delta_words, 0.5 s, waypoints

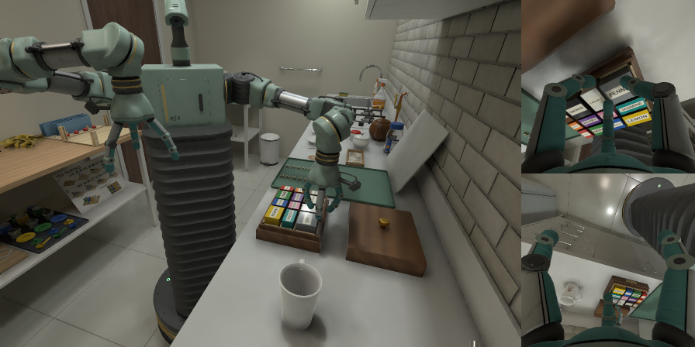R -290 250 603, 0 100 0, 49 0 87, 142, tips 0 -82 146, 71 41 146, -71 41 146. L 175 424 635, 0 100 1, -30 1 -95, 42, tips 0 29 146, 25 -15 147, -26 -15 146. Base. Camera 533, 1 44 90, 100 -1 0

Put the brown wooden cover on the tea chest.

R right 0 close 1t500500500i500500500m500500500 L right 190 down 3 near 4 tipnear 1 close 1t500499500i500500500m500500500 B500500500
